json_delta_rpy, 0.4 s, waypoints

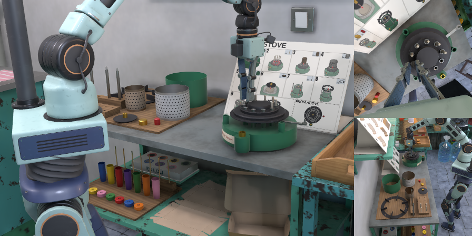R 584 128 1003, -1 -1 -100, 26 -96 0, 17. Base. Camera -43 -1182 1408, 27 91 -31, 95 -30 -5

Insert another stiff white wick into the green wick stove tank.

{"arm": {"position": {"x": -20.3, "y": 23.8, "z": 59.9}, "rotation": {"roll": 0.0, "pitch": 0.1, "yaw": 0.1}}, "base": {"forward": -0.3, "left": 0.3, "turn_left": 0.0}}
